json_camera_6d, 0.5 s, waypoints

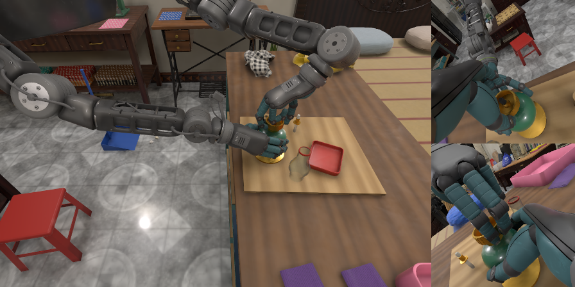R 161 -23 671, 69 -9 72, 64 52 -56, 74, tips 15 1 124, 21 90 126, 5 90 126, -12 84 122. L 162 -59 633, 3 71 71, 99 -14 9, 45, tips 15 -17 125, 24 -77 126, 6 -76 125, -10 -40 66. Base. Camera 541, -2 -71 -70
{"right": {"position": [0.161, -0.023, 0.671], "rotation": [0.326, -0.848, -0.417, 0.645, 0.522, -0.558], "gripper": 0.074, "thumb": [0.015, 0.001, 0.124], "index": [0.021, 0.090, 0.126], "middle": [0.005, 0.090, 0.126], "ring": [-0.012, 0.084, 0.122]}, "left": {"position": [0.162, -0.059, 0.633], "rotation": [-0.164, -0.693, 0.702, 0.986, -0.139, 0.093], "gripper": 0.045, "thumb": [0.015, -0.017, 0.125], "index": [0.024, -0.077, 0.126], "middle": [0.006, -0.076, 0.125], "ring": [-0.010, -0.040, 0.066]}, "base": [0.000, 0.000, 0.000]}

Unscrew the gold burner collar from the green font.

{"right": {"position": [0.161, -0.024, 0.672], "rotation": [0.329, -0.846, -0.419, 0.644, 0.526, -0.555], "gripper": 0.058, "thumb": [0.018, 0.017, 0.125], "index": [0.019, 0.080, 0.126], "middle": [0.006, 0.083, 0.125], "ring": [-0.012, 0.084, 0.122]}, "left": {"position": [0.162, -0.059, 0.637], "rotation": [-0.924, -0.253, 0.288, 0.382, -0.663, 0.644], "gripper": 0.027, "thumb": [0.016, -0.029, 0.123], "index": [0.023, -0.071, 0.125], "middle": [0.006, -0.071, 0.124], "ring": [-0.010, -0.040, 0.063]}, "base": [0.000, 0.000, 0.000]}
